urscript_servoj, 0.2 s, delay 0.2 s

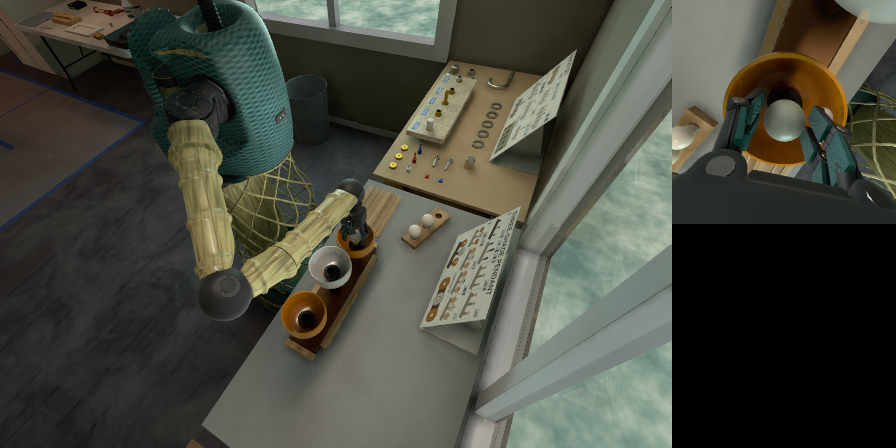R joints 71 50 80 129 -117 -79 169, 508 -135 149, 2 0 -100, -100 -6 -2, 58. Torso joints 826. Base. Camera 828 -752 1144, -33 51 -80, 90 43 -10
servoj([1.2381, 0.8688, 1.3877, 2.2467, -2.0355, -1.3703, 2.9539])
rq_move(123)
set_torso([0.826])
set_base([0.000, 0.000, 0.0000])

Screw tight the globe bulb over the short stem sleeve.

servoj([1.2962, 0.8611, 1.3212, 2.2464, -2.0230, -1.3313, 2.4025])
set_base([0.000, 0.000, -0.0001])
